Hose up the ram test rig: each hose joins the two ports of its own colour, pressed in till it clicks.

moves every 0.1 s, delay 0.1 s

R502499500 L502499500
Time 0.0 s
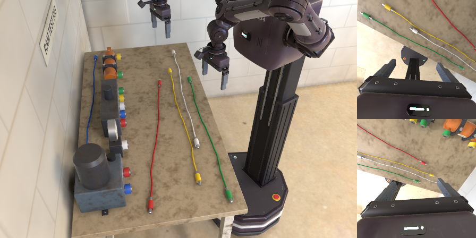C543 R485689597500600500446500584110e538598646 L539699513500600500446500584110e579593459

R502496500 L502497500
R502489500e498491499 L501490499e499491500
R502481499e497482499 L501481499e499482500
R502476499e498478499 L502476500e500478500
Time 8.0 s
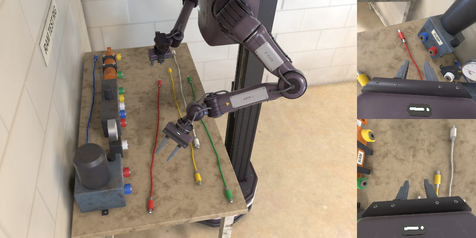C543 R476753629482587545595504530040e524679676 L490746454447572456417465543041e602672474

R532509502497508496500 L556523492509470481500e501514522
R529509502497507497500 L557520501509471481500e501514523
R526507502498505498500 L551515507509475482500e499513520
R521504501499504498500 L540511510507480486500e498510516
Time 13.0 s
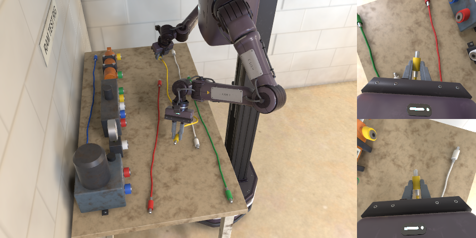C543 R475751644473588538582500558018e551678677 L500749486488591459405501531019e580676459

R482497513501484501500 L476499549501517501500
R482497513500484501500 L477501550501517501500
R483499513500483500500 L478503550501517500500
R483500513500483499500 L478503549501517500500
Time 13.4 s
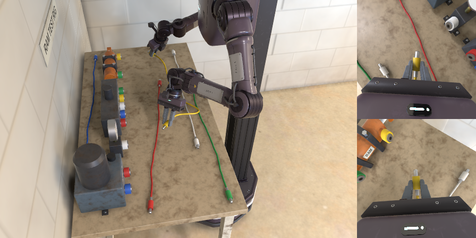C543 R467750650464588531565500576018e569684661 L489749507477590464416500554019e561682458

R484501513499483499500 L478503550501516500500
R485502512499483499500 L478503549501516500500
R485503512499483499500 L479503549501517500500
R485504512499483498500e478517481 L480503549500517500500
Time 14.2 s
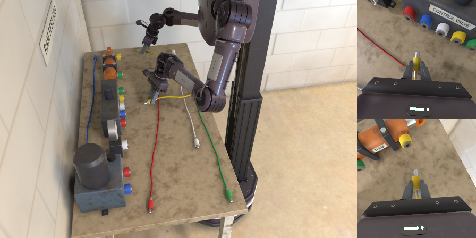C543 R452753661458590508519500598018e562698637 L469753551463591480454500589019e534695481

R480506509499484499500 L477506541501516501500
R477508507500485500500 L475508532501514501500
R477510503500487500500 L474511518501511500500e484498519
R478511499500490500500 L475513507501509500500
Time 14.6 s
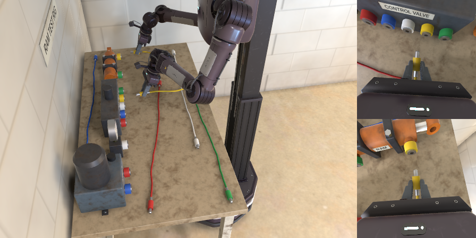C543 R442757665458591497494501600018e548700643 L458757568459591490475500597019e525696494

R480511497500493500500 L478512499500507500500
R483509496501495500500 L483510496500504500500
R492504497 L491505497501502500500
R499500499
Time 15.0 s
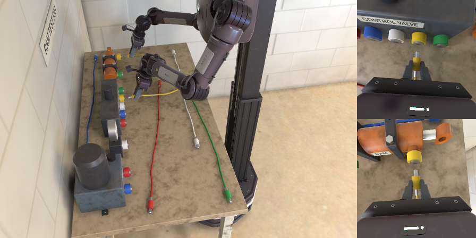C543 R433762665459591493484500599018e538699648 L449762568459591493483500599019e520695498

hold
hold
hold
hold
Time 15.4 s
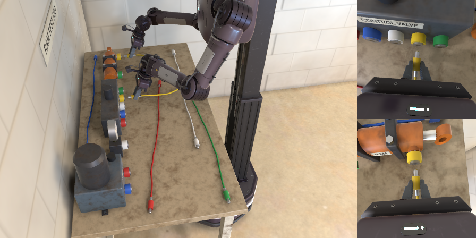C543 R434762665459591493484500599018e538699648 L449762568459591494484499599019e520695498

R500498498 L500499499
L500499498
hold
hold
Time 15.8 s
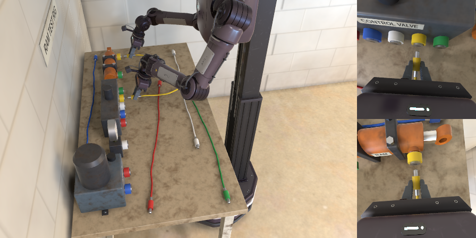C543 R433762664459591493484500599018e538699648 L448762568459591494484499599019e520695498

hold
R497499499500499501500 L498500499499501501500
R493498499 L494500499
R492498499 L492499499
R493499498 L493499499
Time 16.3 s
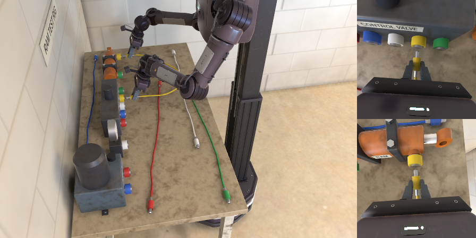C543 R431762664458591493484500599018e536699648 L446762568458590493485500599019e519695498

R494499498 L494499499
R494498498 L493498498500500500500
R492498498 L491498497
R489498497 L489499497
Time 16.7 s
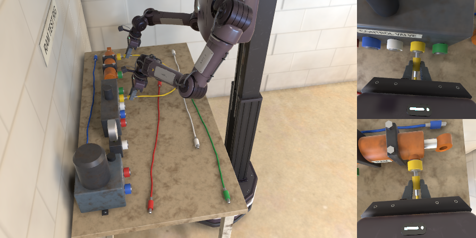C543 R428762664459591493484500599018e533699649 L443762568458591493485500599019e518694499

R484499497 L484499497
R481499496 L480499496
R478499496 L477499496
R474499496 L472500495
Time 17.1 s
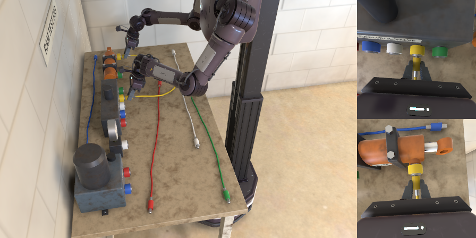C543 R426762663460591493484500599018e529698649 L441762567460591493485501599019e517694502

R476499496 L474500496
R478499496 L477500497
R484499497 L483500498
R491499498 L490500499
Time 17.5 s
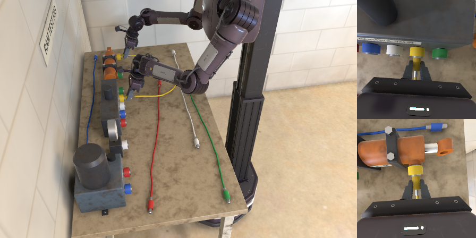C543 R425762663461592494484500599018e526698649 L440762567460591493485501599019e516693504

R498499499 L498500499
R504499499 L503500500
R504498499 L504499499
hold
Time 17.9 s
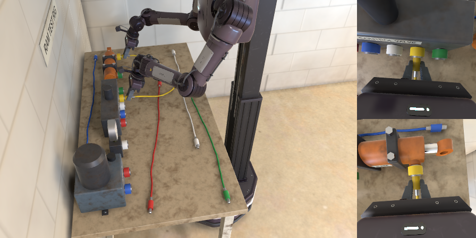C543 R425762663459591493484500599018e530699649 L440762567459591493484501599019e517694501

L503499499
hold
hold
hold
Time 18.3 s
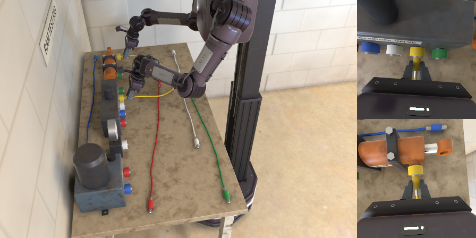C543 R425762663459591493484500599018e531699649 L440762567458591493485500599019e517694500

R504498499500499501522 L504499499500500500522
hold
hold
R504498499500500500500
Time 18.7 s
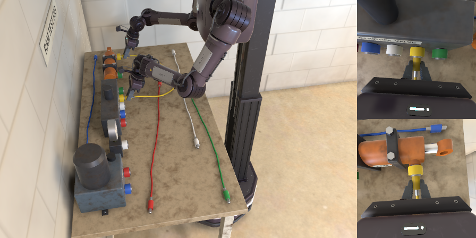C543 R425762663458591493483500599018e531699649 L441762567459591493485500599023e518694500

hold
hold
R501498500 L501499500
R504490500 L504490500
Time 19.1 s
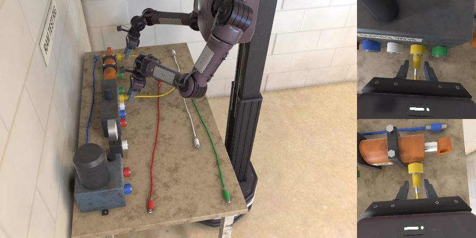C543 R427762663458591493483500599040e532699649 L442762567458591493485500599041e518694500

R510479501 L510480500
R520472502500503500500 L519472498500498501500
R527469504500507500500 L525470493500495501500
R530479505500512500500 L530479483500489500500
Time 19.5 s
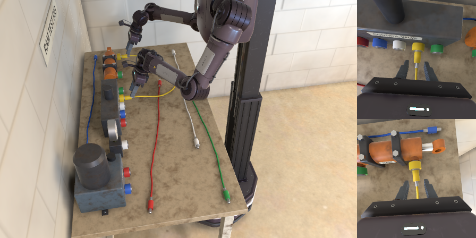C543 R432752664458591494487500599040e535699648 L447753567458590492482500598041e521695498

R529490506500516500500 L533491475500485500500
R528497507500518500500 L533498472501483500500
R528500507501518500500 L532500471501482500500
R528501506501517500500 L532500471501482500500
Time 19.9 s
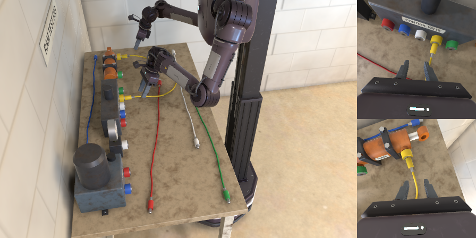C543 R445748668458591505511500599040e546701642 L461749556461591484460499592041e529697489

R528500506500517501500 L533501472501483501500
R529500507500517501500 L533501472500483501500
R529500506501518501500 L533500472500483501500
R528499506501518501500 L533500472501483500500
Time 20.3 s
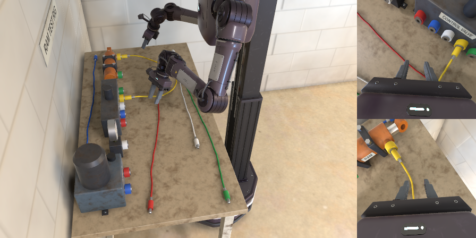C543 R457749671460590516537500593040e560698637 L475749544465590475438497578041e535694479

R529499506501517501500 L533501472502483500500e521493481
R529500506500517500500 L533501472501483499500
R530500506500518499500 L533501472501483499500
R529500506500518499500 L534501472501483499500
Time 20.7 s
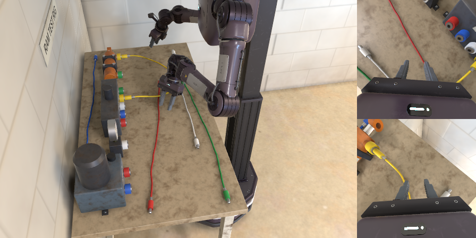C543 R470749674466590527561500579040e573693634 L490749532473591469419496559041e544691469

R529500507501517499500 L534500473501483498500
R530500506500517499500 L533500473500483498500
R530500506500517499500 L534501473499483498500
R529500506500518499500 L534501473498483499500
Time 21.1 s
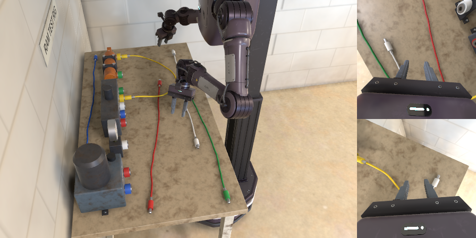C543 R482749676475590535580498560040e581687634 L504750519484592464407498536041e553685461

R529501506500518500500 L533501473498483499500
R527504506500517501500 L531502475498483499500
R523507505500517501500 L528505478498483500500
R518512503500517501500 L521512484498484500500
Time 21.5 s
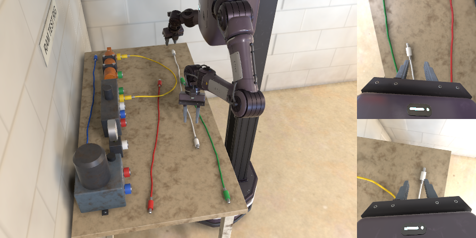C543 R494750679485590540593499536040e587682634 L518751508496591459400500510041e561678455

R513516503500515501500 L513517490498485500500
R507516503500511500500 L506517496499488500500
R502513501500508500500 L503513499500492500500
R500508500 L501507500500496500500
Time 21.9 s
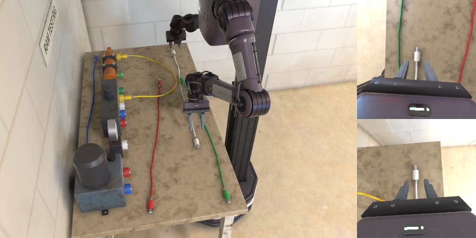C543 R499757680493590542599500517040e587681637 L523758504504590458401500489041e566678456

R501502500500501500500
hold
hold
hold
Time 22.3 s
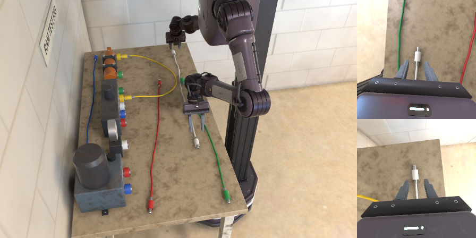C543 R499758680494590543599500514040e586682639 L524759504505590458401500487041e566679457

R500500500
R500500501 L500500501
R500500501
L501500501
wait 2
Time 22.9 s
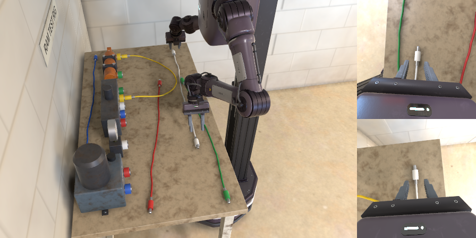C543 R499758680494590542599500514040e586682638 L524759504505590458401500487041e566679457

R499509504 L500508496
R498518509499501500500 L500517492
R497523512 L500522489
R496525512 L500524488
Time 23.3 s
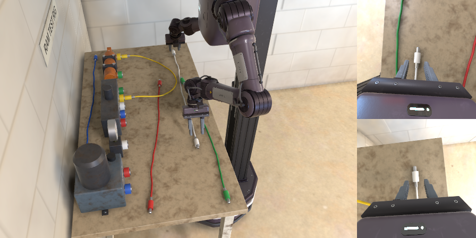C543 R498764683494591542599500514040e584685637 L523764502505590458401500487041e568680458

R498521510e490507502 L500520490
R500514507 L501514493
R500507504 L501507496
hold
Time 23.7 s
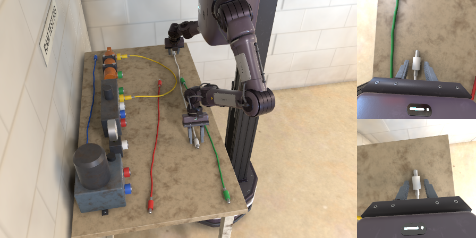C543 R497772687495591542599500514040e579688636 L523772498505590458401500487041e571682461

hold
R501499499500500500460 L501499500501500500460
hold
L501500500500500500500
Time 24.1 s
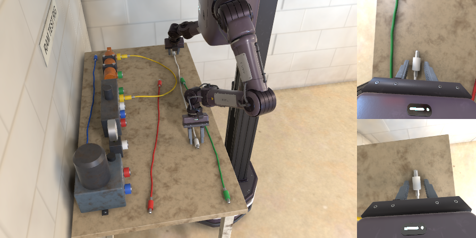C543 R497772686494591542599500514040e579688636 L523772498505591458401500487041e572682461

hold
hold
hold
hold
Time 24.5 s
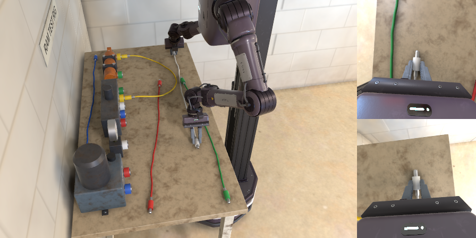C543 R497772686495591542599500514018e579688636 L523772498505591458401500487019e572682461

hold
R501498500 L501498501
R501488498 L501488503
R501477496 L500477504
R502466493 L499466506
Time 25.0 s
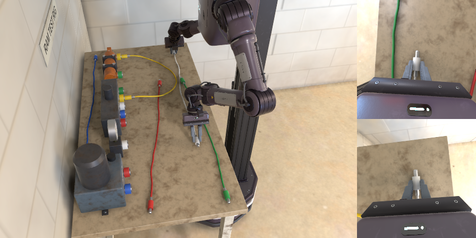C543 R497768686494591542599500514019e580688636 L523768499505591458401500487019e572681460

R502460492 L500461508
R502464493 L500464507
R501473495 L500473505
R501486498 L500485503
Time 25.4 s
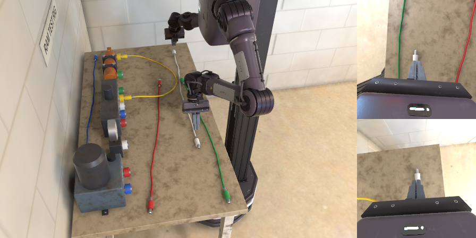C543 R498753683494591542599500514000e585684635 L523753502505591459401500487000e568677455

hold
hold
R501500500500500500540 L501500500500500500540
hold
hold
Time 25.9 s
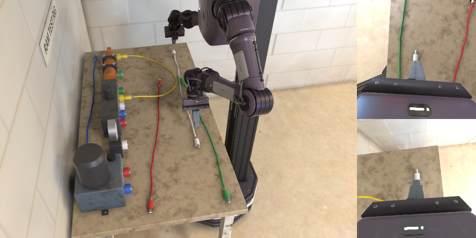C543 R498751682495591542599500514000e586684634 L523750502505591458401500487000e567676454

hold
hold
hold
hold
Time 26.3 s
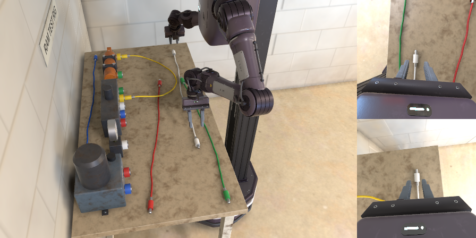C543 R498751682494591542599500514035e586684634 L523750502505591458401500487040e567676454

hold
R500500500
R501507500 L500507501
R501517500500501500500 L500517501500499500500
R500526501 L501527500500498500500
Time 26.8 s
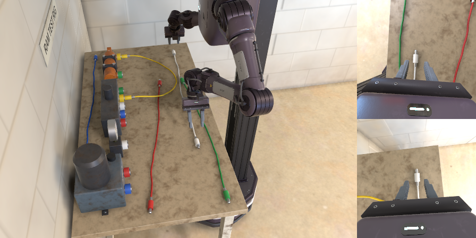C543 R498752682495591542599500514040e585684635 L523752502505591458401500487040e567676455

R500532503500501500500 L502533499500497500500
R500532506500501501500 L502532495
R500527509 L502527491
R500520508 L502520491
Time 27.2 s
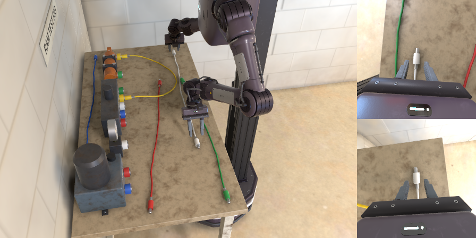C543 R498765684495591542599500512040e582686636 L523765501507591458401500484040e570681460

R500513506 L502514493
R501506503 L502507497
R501502501 L501502499
hold
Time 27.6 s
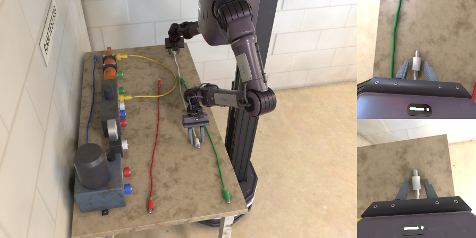C543 R498772687495591542599500512040e579689635 L524772498507591459401500484040e573682462

R500499500500500500460 L500499500500500500460
hold
hold
hold
L501500500
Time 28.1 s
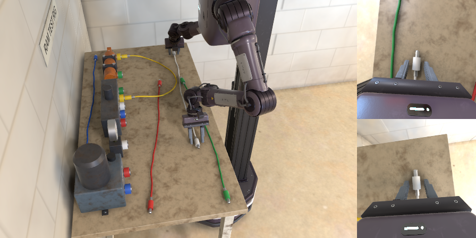C543 R497772687495591542599500512040e579689635 L524772498507591459401500484040e573682462

hold
hold
hold
R501499500 L501499500
R501490498 L501490502
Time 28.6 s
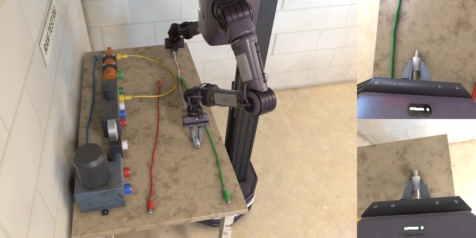C543 R497772687495591542599500512018e579689635 L524772498507591459401500484019e573682462

R501478496 L500478504
R502467493e511491502 L499467506
R502460492e513489503 L499461508
R501463493e510491501 L500463507
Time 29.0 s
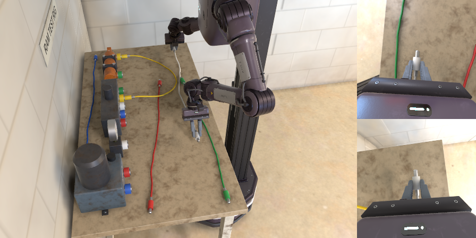C543 R498761684495591542599500512018e582686635 L523761500507591459401500484019e570680458

R501472495e506494499 L500471506
R501484497e503497499 L500484503
R501494499e501500500 L500495501
Re500500501
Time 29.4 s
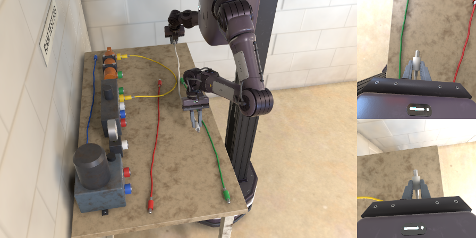C543 R498750682495591542599500512018e586683635 L523751502507591459401500484019e568677455

hold
hold
B499501500
L501499500 B496508500
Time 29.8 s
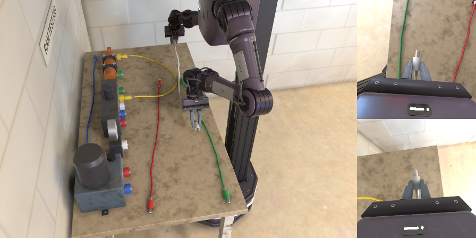C543 R498750682495591542599500512018e586683635 L523751502507591458401500484019e567677455

B491521501
B486534501
B481544501
B478551501
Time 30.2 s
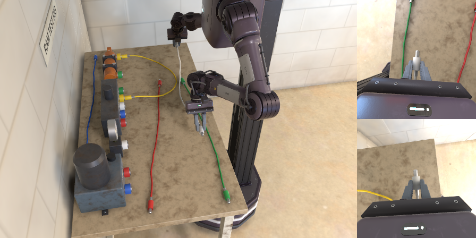C543 R503751674495591541599500512018e591683628 L529750493507590458401501484019e573676447

B477554502
B478551502
B481545502
B485536501
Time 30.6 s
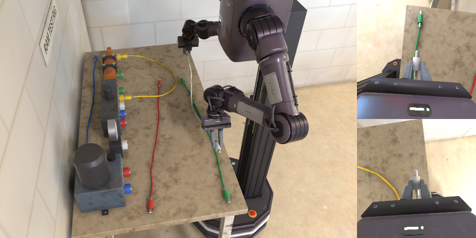C543 R517750650494590542599500513018e604683607 L544751470507591459401500483019e587677426

B490524500
B495510500
hold
hold
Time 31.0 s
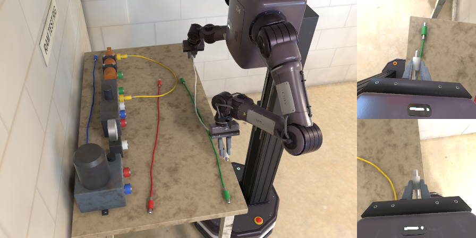C543 R523750642494590542599500513018e610684595 L549751462507591459401500483019e593677415

hold
hold
hold
hold
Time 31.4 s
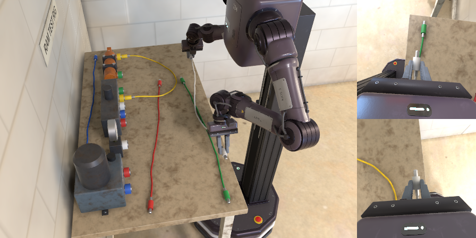C543 R521751643495591542599500513018e610683596 L548750464508591458401500483019e593677416

hold
hold
hold
R493499493500496500500 L493499503501504501500
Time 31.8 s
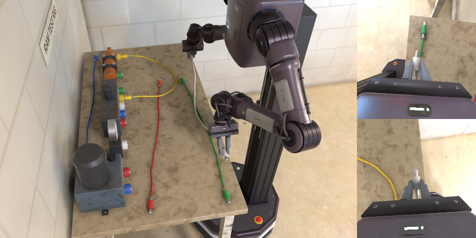C543 R522750643494591542599500513018e610683596 L549751463507591459401500483019e593677416

R486497482500491500500 L484498505502508502500
R480497474500486500500 L476497507503513502500
R474497469500483500500 L470497509503516502500
R472497465499482500500 L467497510502517502500
